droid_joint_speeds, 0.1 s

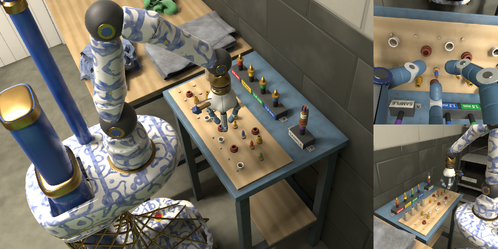R joints 26 4 10 130 -1 46 -80, 362 -86 129, -1 1 -100, 43 90 0, 29, tips 0 -23 147, 20 11 147, -19 11 146. Torso joints 498. Base. Camera 1 -877 1101, 19 65 -74, 89 -43 -14

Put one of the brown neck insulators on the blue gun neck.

[0.01, 0.23, -0.03, 0.02, -0.06, -0.24, 0.00, 0.78, 0.000, 0.000, 0.000, 0.000, 0.000, 0.000, 0.000, 0.000, 0.000, 0.000, 0.000, 0.000, 0.00]
